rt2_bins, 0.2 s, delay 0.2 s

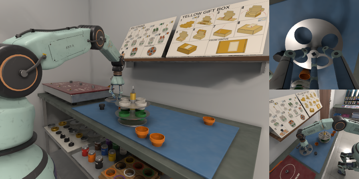R 574 320 67, 0 0 -100, 75 -66 0, 21, tips 0 -19 147, 16 9 147, -15 9 147. Base. Camera -63 -448 291, 72 68 -17, 69 -72 2

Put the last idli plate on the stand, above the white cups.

0 117 104 154 127 129 118 244 128 128 128 127 128 127 129 128 127 128 128 128
